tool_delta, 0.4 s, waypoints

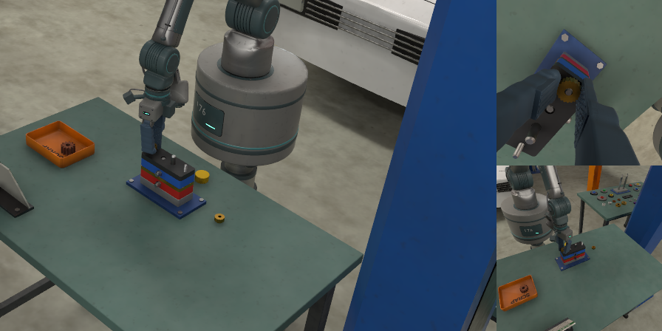R -116 1049 1598, 0 100 0, 32 0 95, 23. Base. Camera 1170, 7 56 83, 99 -12 0

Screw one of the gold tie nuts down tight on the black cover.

R491496500501500603477 B500500500
